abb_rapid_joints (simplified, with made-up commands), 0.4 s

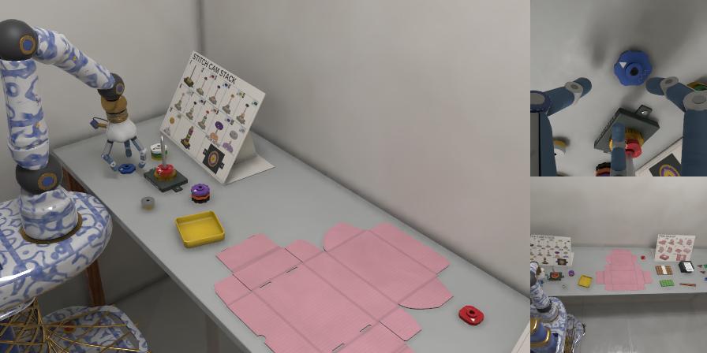R joints -1 -3 18 138 -1 41 19, 342 90 831, 9 0 -100, 100 0 9, 71, tips 0 -44 147, 38 22 147, -38 22 147. Torso joints 384. Base. Camera -276 -1291 1719, 54 64 -54, 77 -63 2
MoveAbsJ [-0.8,-3.3,17.7,137.6,-0.6,40.6,19.1], v10, fine, tool0;
g_MoveTo 71.4;
Set_thumb [0.0,-43.6,146.5];
Set_index [38.0,21.8,146.5];
Set_middle [-38.0,21.8,146.9];
Set_torso [383.7];
Set_base [0.0,0.0,0.0];

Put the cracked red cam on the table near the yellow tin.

MoveAbsJ [5.0,-6.2,8.8,140.8,-0.7,29.7,5.0], v300, fine, tool0;
g_MoveTo 71.8;
Set_thumb [0.0,-44.0,146.5];
Set_index [37.5,22.4,146.7];
Set_middle [-37.8,21.9,146.7];
